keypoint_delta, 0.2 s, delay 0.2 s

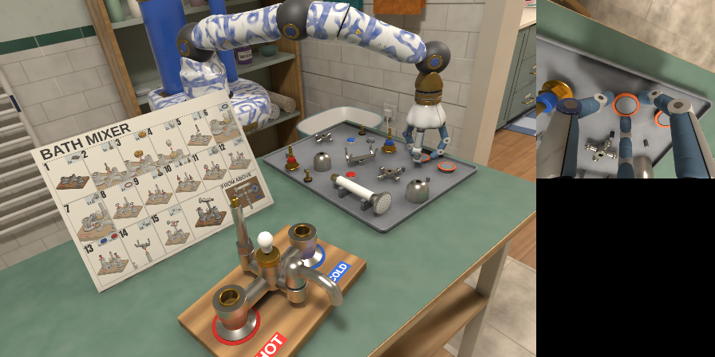R 348 477 810, 0 100 0, 42 -1 -91, 39, tips 0 -27 146, 24 14 146, -24 14 146. Base. Camera 498, -7 52 85, 99 13 0

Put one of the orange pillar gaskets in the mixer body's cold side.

R501482500501499496497499504t500500500i499499500m500500500 B500500500
